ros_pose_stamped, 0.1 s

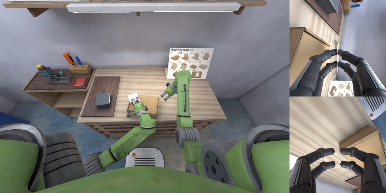R 516 -167 146, 17 17 -97, -71 71 0, 12, tips 19 -14 130, 18 14 131, -18 14 131, -18 -14 130. L 461 72 171, 86 36 -37, 34 13 93, 0, tips 19 5 146, 18 -6 146, -18 -5 146, -18 6 145. Base. Head 0 57. Camera 96 0 778, 55 0 -84, 0 -100 0
right_pose: {position: {x: 0.5161, y: -0.1674, z: 0.1460}, orientation: {x: -0.379, y: 0.917, z: 0.048, w: 0.113}}
right_gripper: {position: 0.0119}
right_thumb: {thumb_x: 0.0186, thumb_y: -0.0143, thumb_z: 0.1305}
right_index: {index_x: 0.0184, index_y: 0.0136, index_z: 0.1306}
right_middle: {middle_x: -0.0184, middle_y: 0.0138, middle_z: 0.1306}
right_ring: {ring_x: -0.0184, ring_y: -0.0140, ring_z: 0.1305}
left_pose: {position: {x: 0.4606, y: 0.0724, z: 0.1714}, orientation: {x: 0.464, y: 0.684, z: 0.470, w: 0.309}}
left_gripper: {position: 0.0000}
left_thumb: {thumb_x: 0.0186, thumb_y: 0.0048, thumb_z: 0.1463}
left_index: {index_x: 0.0184, index_y: -0.0058, index_z: 0.1460}
left_middle: {middle_x: -0.0184, middle_y: -0.0046, middle_z: 0.1457}
left_ring: {ring_x: -0.0184, ring_y: 0.0061, ring_z: 0.1454}
base: {forward: 0.0000, left: 0.0000, turn_left: 0.000}
head: {pan: 0.002, tilt: 0.995}

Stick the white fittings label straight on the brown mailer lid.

right_pose: {position: {x: 0.5249, y: -0.1344, z: 0.1354}, orientation: {x: -0.379, y: 0.917, z: 0.048, w: 0.113}}
right_thumb: {thumb_x: 0.0186, thumb_y: -0.0143, thumb_z: 0.1309}
right_index: {index_x: 0.0184, index_y: 0.0137, index_z: 0.1309}
right_middle: {middle_x: -0.0184, middle_y: 0.0139, middle_z: 0.1309}
right_ring: {ring_x: -0.0184, ring_y: -0.0138, ring_z: 0.1309}
left_pose: {position: {x: 0.4494, y: 0.0449, z: 0.1692}, orientation: {x: 0.536, y: 0.632, z: 0.430, w: 0.360}}
left_thumb: {thumb_x: 0.0186, thumb_y: -0.0117, thumb_z: 0.1374}
left_index: {index_x: 0.0184, index_y: 0.0166, index_z: 0.1330}
left_middle: {middle_x: -0.0184, middle_y: 0.0178, middle_z: 0.1325}
left_ring: {ring_x: -0.0184, ring_y: -0.0141, ring_z: 0.1341}
head: {pan: 0.001, tilt: 0.993}
